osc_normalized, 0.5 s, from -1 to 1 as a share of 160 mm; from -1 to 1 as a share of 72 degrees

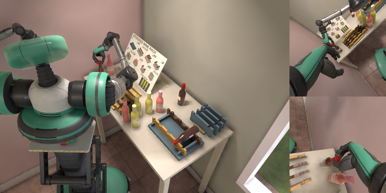R 582 -83 170, 0 1 -100, 12 99 1, 15, tips 18 34 124, 22 65 125, 4 62 123, -10 40 66, -22 39 59. L 394 152 331, 1 1 -100, -41 91 0, 41, tips 15 -19 124, 24 -75 125, 6 -75 125, -10 -40 66, -22 -39 59. Base. Camera -685 -407 1093, 71 1 -70, 2 -100 1

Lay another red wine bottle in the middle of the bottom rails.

[-0.014, -0.005, 0.403, -0.173, -0.013, 0.037, 0.99, 0.000, 0.000, 0.000, 0.000, 0.000, 0.000, 0.000, 0.000, 0.000, 0.000, 0.000, 0.000, 0.000, 0.000, 0.000, 0.000, 0.000, 0.000, 0.000, 0.000, 0.000, 0.15, 0.000, 0.000, 0.000, 0.000, 0.000, 0.000, 0.000, 0.000, 0.000, 0.000, 0.000, 0.000, 0.000, 0.000, 0.000, 0.000, 0.000, 0.000]
